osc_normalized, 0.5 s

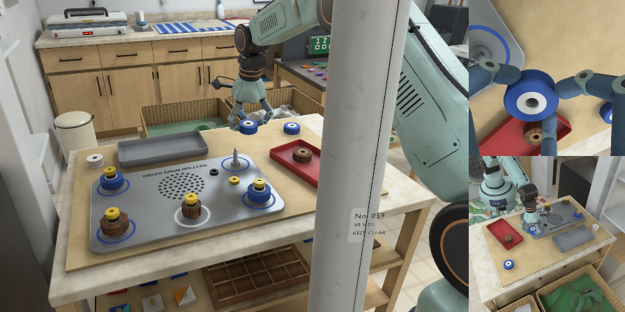R 593 254 109, 16 5 -99, 75 -65 9, 45, tips 0 -37 136, 15 9 127, -29 21 135. Base. Camera -303 317 524, 86 -3 -50, -4 -100 0

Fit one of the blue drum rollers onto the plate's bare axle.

[-0.365, 0.232, -0.073, -0.026, 0.077, 0.088, 0.59, 0.000, 0.000, 0.000, -0.006, -0.014, 0.000, 0.000, 0.000, 0.000, 0.000, 0.000, 0.000]
